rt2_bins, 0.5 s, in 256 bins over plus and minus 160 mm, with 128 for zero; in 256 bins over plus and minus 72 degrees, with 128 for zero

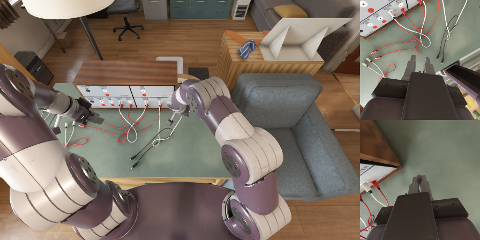R 565 -17 75, 39 -15 -91, -38 -92 -1, 11. L 416 339 236, 29 -25 -92, -65 -76 0, 24. Base. Head 0 55. Camera 41 2 783, 56 0 -83, 0 -100 0

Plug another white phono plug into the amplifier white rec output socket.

0 89 135 173 128 129 160 254 128 128 128 128 128 128 191 128 128 128 128 128
